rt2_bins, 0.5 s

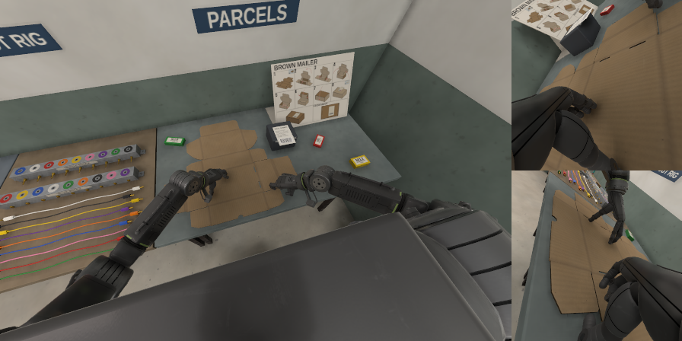R 370 -194 20, 7 10 -99, 57 81 13, 26, tips 13 13 90, 13 66 91, 5 37 62, -8 34 55, -18 32 50. L 472 42 13, 3 -2 -100, -64 76 -4, 81, tips 12 11 103, 18 -89 104, 3 -90 105, -11 -90 102, -24 -88 86. Base. Head -16 58. Camera 115 -19 662, 50 -14 -85, -27 -96 0

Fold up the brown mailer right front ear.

0 128 137 117 128 128 128 172 128 128 128 128 128 128 128 128 128 128 128 128 128 128 128 128 128 128 128 128 128 0 129 127 128 128 128 128 128 128 128 128 128 128 128 128 128 128 128 128 128 128
